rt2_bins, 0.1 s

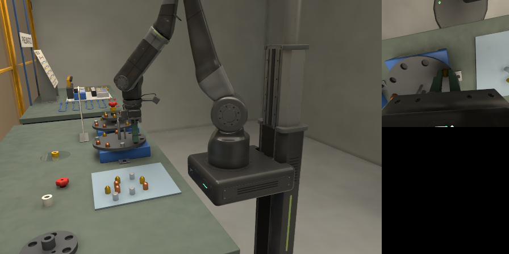R 343 -217 78, 0 0 -100, 9 100 0, 15. Base. Camera 503 847 417, -33 -90 -27, -94 34 -2

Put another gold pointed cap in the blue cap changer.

0 128 128 127 128 128 128 187 128 128 128
